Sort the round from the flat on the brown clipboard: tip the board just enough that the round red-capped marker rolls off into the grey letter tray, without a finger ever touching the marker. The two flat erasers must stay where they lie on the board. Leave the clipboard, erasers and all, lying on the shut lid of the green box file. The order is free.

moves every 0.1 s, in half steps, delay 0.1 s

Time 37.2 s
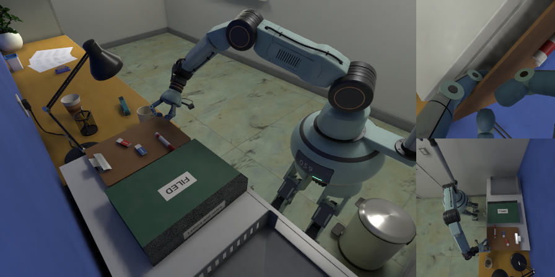C541 R445655453461565435466424444010t500500647i516509609m484510608e527563452

R498496500498500500500
Rt500501499
R500500500
hold
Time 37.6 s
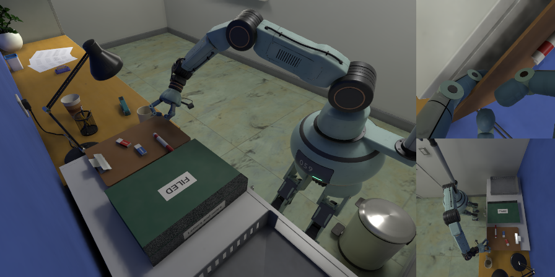C541 R444654453461564434466424445010t500500647i516509609m484510608e527563452

hold
hold
hold
Rt500516488
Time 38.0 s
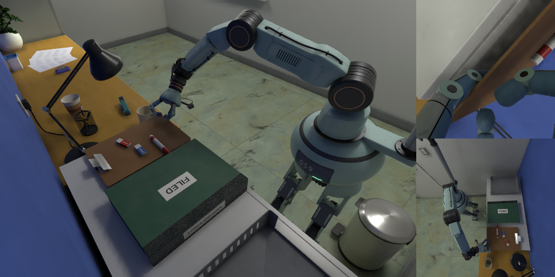C541 R444654453461564434466424445010t500500647i516509609m484510608e527563452

Rt500521483
hold
hold
hold
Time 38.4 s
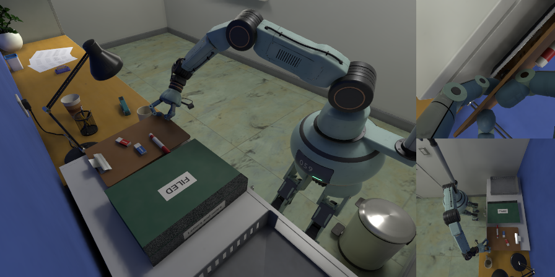C541 R444654453461565435466424445017t500511638i516510608m484510608e527563452

hold
Rt500509492
hold
hold
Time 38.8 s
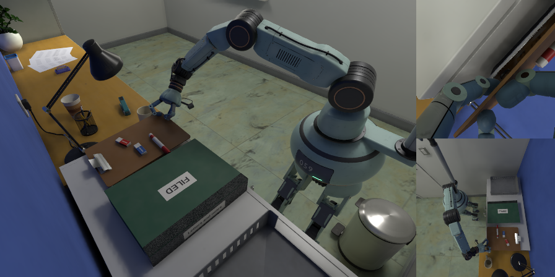C541 R444654453461565435466424445018t500512638i516510608m484510608e527563452

R500502500488500508500
R500504500477502513500
R500502500471502515500
R500500498467502515500
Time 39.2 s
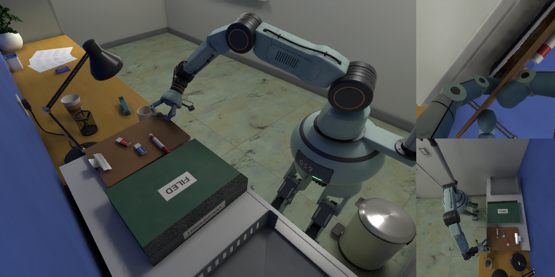C541 R444654452457556429470417453017t500510639i516511608m484511608e527566454

R498498498465502515500
R498494500467502515500
R500488500469502513500t500514488
R500484500474502511500
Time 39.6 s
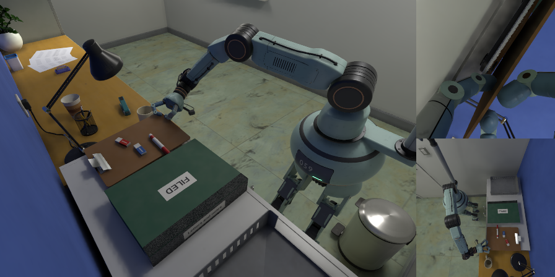C541 R444653452451534420479406473015t500505642i516512609m484513608e526575459

R498478502480502509500t500517486
R498470502484500507500i500497499m500496499
R498464500488500506500
R500464500
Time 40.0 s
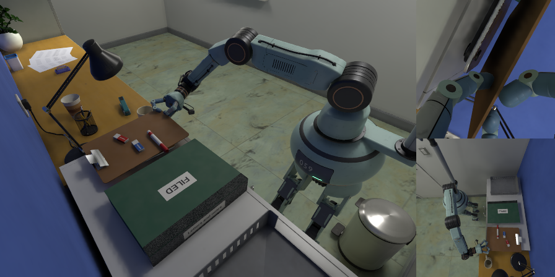C541 R443647452449521416484402485014t500503644i517513609m484514609e527579461

R502468500
R500472500
R500482500496500502500
hold
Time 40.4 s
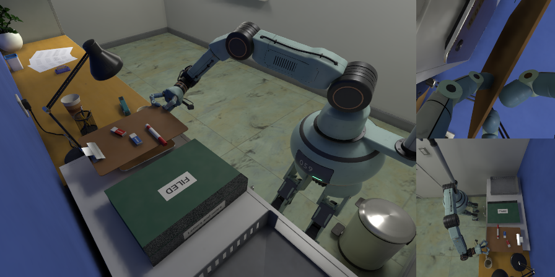C541 R443641452449520416484402486015t500503644i517513609m484515609e527574460

R500498500494500504500
hold
hold
R504498492496504502500
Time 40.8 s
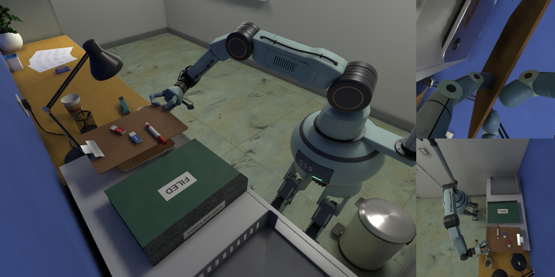C541 R443640452449518416485402488015t500503644i517513609m484515609e527575460

R511496484496508502500
R515490473496512502500
R517488465496516500500
R522486455498518500500
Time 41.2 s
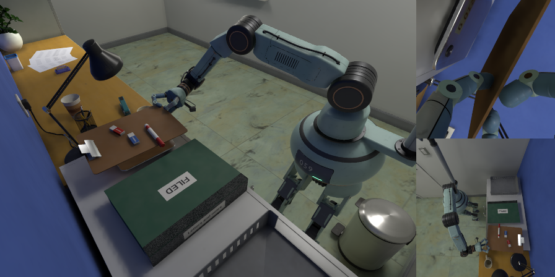C541 R445639448443518420484402490015t500503644i517513609m484515609e528569458

R526486449498522502500
R532484443496524502500
R534482435496524502500
R537480429496526502500
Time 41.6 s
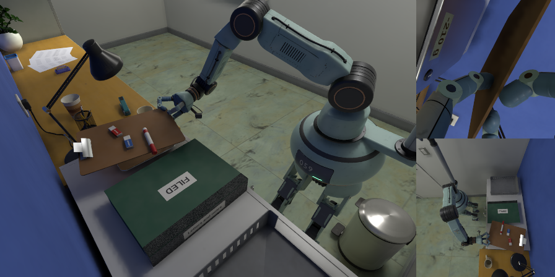C541 R451636436430518431482402493015t500503644i517513609m484515609e530554449

R539480421498528502500
R541482417498530502500
R545482414496530502500
R547484412496530502500
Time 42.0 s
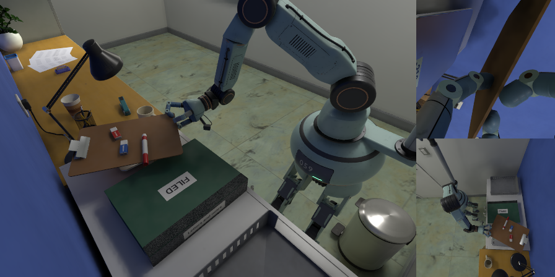C541 R459632419416518449481402497015t500503644i517513609m484515609e533540434

R547486410498532502500
R550488406498532504500
R552490404498530504500
R552494406498530502500
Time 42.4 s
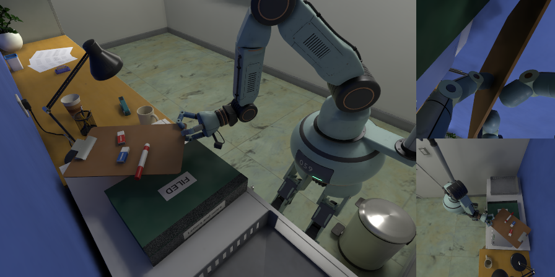C541 R468630402407518467480402502015t500503644i517513609m484515609e536533413

R554496406498530504500
R556496406500528504500
R556494406500528504500
R558496406498526504500
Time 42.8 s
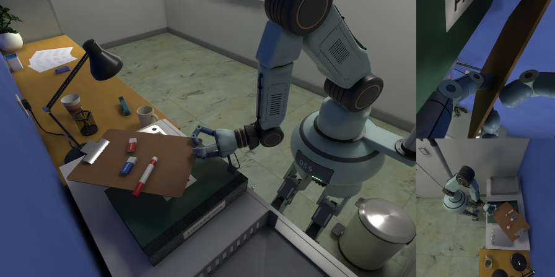C541 R481629379402519490481402506015t500503644i517513609m484515609e543531386

R560496408498524504500
R561496410500524502500
R561498412500524502500
R563500416498522504500
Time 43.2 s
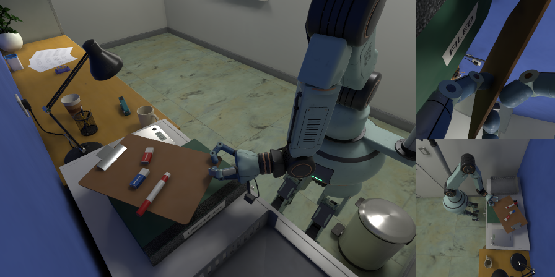C541 R494628359402519508482402509015t500503644i517513609m484515609e558530364

R561500420498520504500
R559502424500518502500
R557504428500516502500
R553504434500516504500
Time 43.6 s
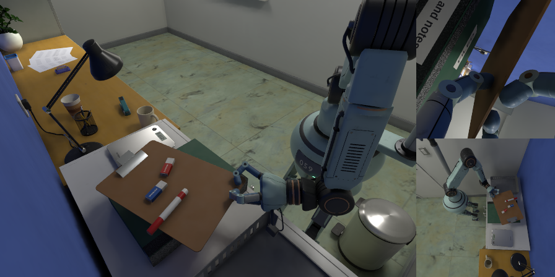C541 R507629342404519522483402512015t500503644i517513609m484515609e571533352

R550506440502514504500
R546506446502512502500
R542506450500510502500
R536506457500508504500
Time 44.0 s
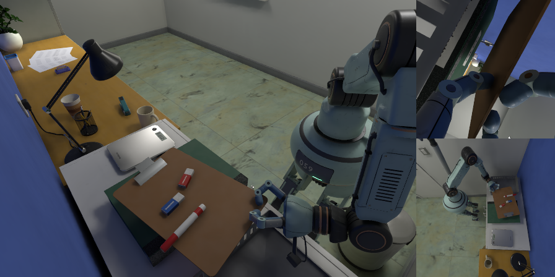C541 R518631329407519532484402514015t500503644i517513609m484515609e579537343

R531506465500508504500
R525504473
R517500481502504504500
R508500490
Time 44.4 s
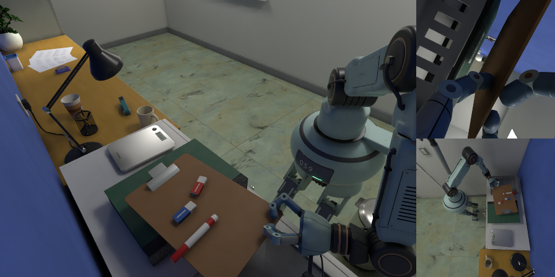C541 R524632322409519536486402515015t500503644i517513609m484515609e584542339

hold
R500498500502500504500
hold
R500498500504500504500
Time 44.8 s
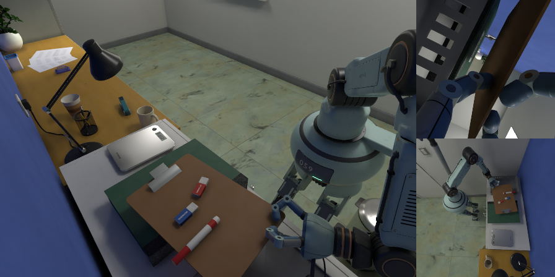C541 R525632321409518537486402514015t500503644i517513609m484515609e584543338

R500498502508500508500
R500498502514500513500
R500496502517500517500
R500496502517500517500
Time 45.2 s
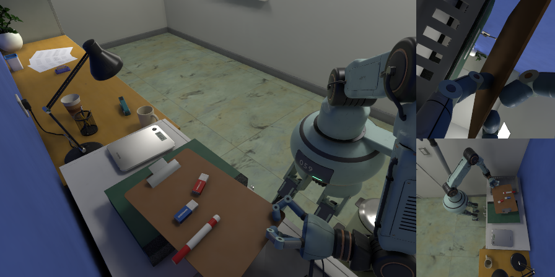C541 R525631322408512538491401508015t500503644i517513609m484515609e584545336

R500496502515500515500
R500496502512500512500
hold
hold
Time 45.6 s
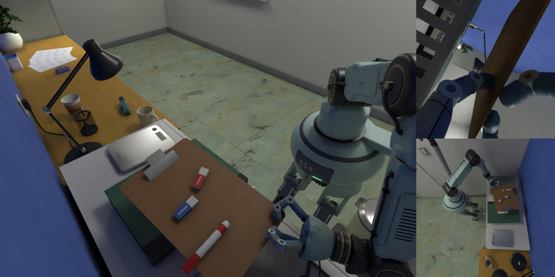C541 R525630322408501539498400498015t500503644i517513609m484515609e584550333

hold
hold
hold
hold
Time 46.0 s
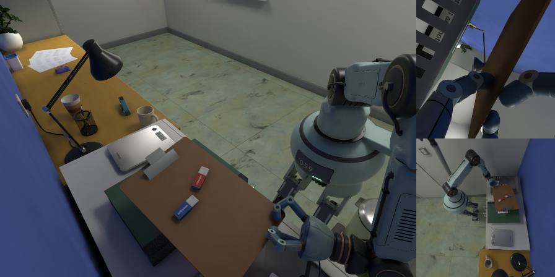C541 R525630322408501539498400498015t500503643i517513609m484515609e584550333

hold
hold
hold
hold
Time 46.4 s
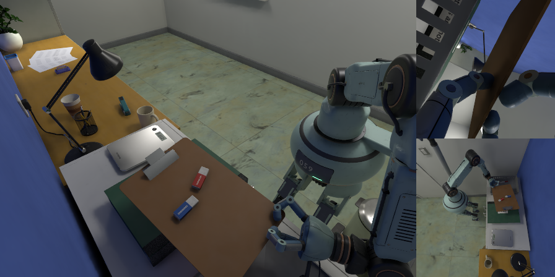C541 R525630322408501539498400498015t500503644i517513609m484515609e584550333

hold
R492498510498500502500
R481496519496498500500
R471494529492496496500
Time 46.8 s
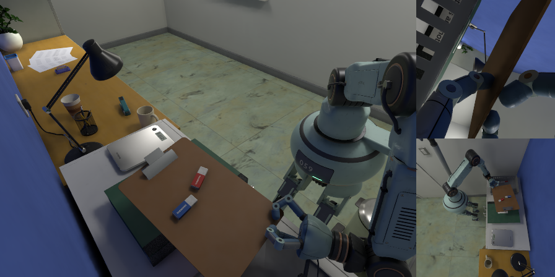C541 R523630323408502539498400500015t500503643i516513609m484515609e583550333

R465494535490494494500
R458492542488492492500
R452492550488492492500
R446490556490490494500
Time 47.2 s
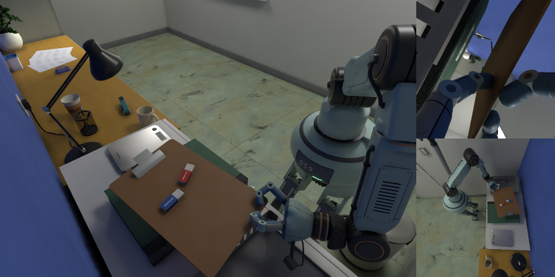C541 R515629331406512533490401508015t500503643i517513609m484515609e579542340

R442492560492488496500
R441494566496486498500
R439496570500486502500
R439498572500484504500
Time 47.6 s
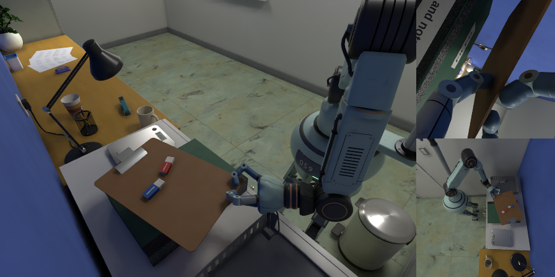C541 R502628345404518523485402512015t500503644i517513609m484515609e570534351

R439498574500482504500
R441498578502482504500
R445500580502480504500
R449500578502476504500
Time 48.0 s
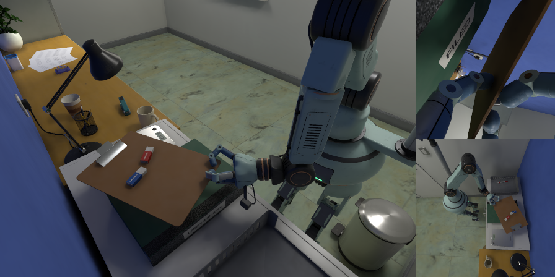C541 R489628362402517511484402509015t500503643i517513609m484515609e559531362

R453500576500474502500
R459502575500474502500
R467502571500472504500
R475502569500468504500
